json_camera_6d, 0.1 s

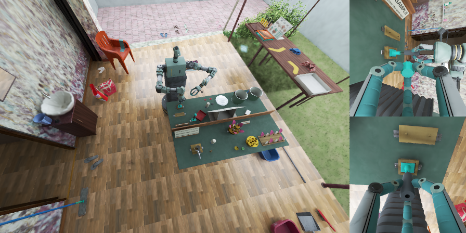R 83 -224 1670, -2 45 89, -97 -24 10, 22, tips 0 -19 146, 16 9 146, -17 10 146. L 248 -322 1671, -74 66 12, -9 8 -99, 24, tips 0 19 145, 17 -10 146, -19 -11 145. Base. Camera 1570, 2 -45 -89
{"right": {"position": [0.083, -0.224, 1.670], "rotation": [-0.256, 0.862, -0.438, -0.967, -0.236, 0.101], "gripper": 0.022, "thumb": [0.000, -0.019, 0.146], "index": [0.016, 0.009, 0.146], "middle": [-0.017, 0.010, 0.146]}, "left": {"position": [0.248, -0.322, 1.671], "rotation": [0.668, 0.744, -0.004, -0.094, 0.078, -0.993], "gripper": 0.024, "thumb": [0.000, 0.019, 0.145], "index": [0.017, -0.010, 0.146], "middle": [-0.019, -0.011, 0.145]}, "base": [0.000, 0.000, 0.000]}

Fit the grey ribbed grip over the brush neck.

{"right": {"position": [0.082, -0.212, 1.695], "rotation": [-0.255, 0.861, -0.439, -0.967, -0.235, 0.102], "gripper": 0.008, "thumb": [0.000, -0.011, 0.143], "index": [0.004, 0.003, 0.141], "middle": [-0.007, 0.004, 0.142]}, "left": {"position": [0.248, -0.323, 1.671], "rotation": [0.667, 0.745, -0.005, -0.093, 0.077, -0.993], "gripper": 0.021, "thumb": [-0.002, -0.012, 0.126], "index": [-0.018, 0.011, 0.116], "middle": [0.018, 0.011, 0.115]}, "base": [0.000, 0.000, 0.000]}
